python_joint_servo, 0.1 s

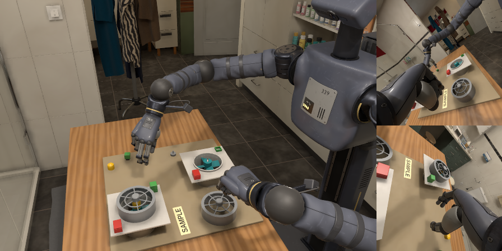R joints 74 39 -69 86 72 -63 -8, 648 -154 114, 13 -12 -99, 65 76 -1, 48, tips 15 15 124, 24 78 125, 6 78 125, -10 40 65, -21 39 59. L joints 49 51 -34 96 118 -73 -55, 508 172 178, 4 -45 -89, -7 89 -46, 0, tips 21 -44 80, 18 -46 124, 6 -44 74, -10 -40 66, -22 -39 60. Torso joints 647. Base. Camera 837 703 757, -31 -79 -52, -93 37 -2
right.servo_j([1.295, 0.675, -1.199, 1.497, 1.251, -1.093, -0.143])
right.gripper.move(0.048)
right.move_thumb(0.015, 0.015, 0.124)
right.move_index(0.024, 0.078, 0.125)
right.move_middle(0.006, 0.078, 0.125)
right.move_ring(-0.010, 0.040, 0.065)
right.move_little(-0.021, 0.039, 0.059)
left.servo_j([0.849, 0.892, -0.599, 1.681, 2.062, -1.277, -0.958])
left.gripper.move(0.000)
left.move_thumb(0.021, -0.044, 0.080)
left.move_index(0.018, -0.046, 0.124)
left.move_middle(0.006, -0.044, 0.074)
left.move_ring(-0.010, -0.040, 0.066)
left.move_little(-0.022, -0.039, 0.060)
torso.move(0.647)
base.move(0.000, 0.000, 0.000)

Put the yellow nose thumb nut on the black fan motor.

right.servo_j([1.304, 0.658, -1.212, 1.362, 1.248, -1.067, -0.094])
left.servo_j([0.848, 0.891, -0.600, 1.680, 2.062, -1.277, -0.959])
left.move_thumb(0.021, -0.045, 0.080)
left.move_index(0.017, -0.047, 0.124)
left.move_middle(0.006, -0.043, 0.075)
